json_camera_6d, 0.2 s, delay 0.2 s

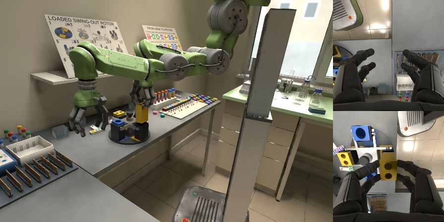R -117 -32 997, -7 93 35, 81 26 -52, 33, tips 19 -24 146, 18 24 145, -18 24 146, -18 -25 145. L -274 62 747, -6 93 35, -63 24 -74, 63, tips 18 39 146, 18 -40 146, -18 -40 147, -18 39 146. Base. Camera 527, 7 -93 -35
{"right": {"position": [-0.117, -0.032, 0.997], "rotation": [0.580, -0.246, 0.777, 0.812, 0.258, -0.524], "gripper": 0.033, "thumb": [0.019, -0.024, 0.146], "index": [0.018, 0.024, 0.145], "middle": [-0.018, 0.024, 0.146], "ring": [-0.018, -0.025, 0.145]}, "left": {"position": [-0.274, 0.062, 0.747], "rotation": [0.775, 0.267, -0.572, -0.628, 0.236, -0.741], "gripper": 0.063, "thumb": [0.018, 0.039, 0.146], "index": [0.018, -0.040, 0.146], "middle": [-0.018, -0.040, 0.147], "ring": [-0.018, 0.039, 0.146]}, "base": [0.000, 0.000, 0.000]}

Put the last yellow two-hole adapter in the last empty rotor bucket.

{"right": {"position": [-0.119, -0.023, 1.001], "rotation": [0.573, -0.251, 0.780, 0.817, 0.255, -0.518], "gripper": 0.018, "thumb": [0.019, -0.003, 0.137], "index": [0.018, -0.005, 0.133], "middle": [-0.018, -0.005, 0.134], "ring": [-0.018, 0.004, 0.133]}, "left": {"position": [-0.274, 0.062, 0.747], "rotation": [0.775, 0.267, -0.572, -0.628, 0.236, -0.741], "gripper": 0.063, "thumb": [0.018, 0.039, 0.146], "index": [0.018, -0.040, 0.146], "middle": [-0.018, -0.039, 0.147], "ring": [-0.018, 0.040, 0.146]}, "base": [0.000, 0.000, 0.000]}
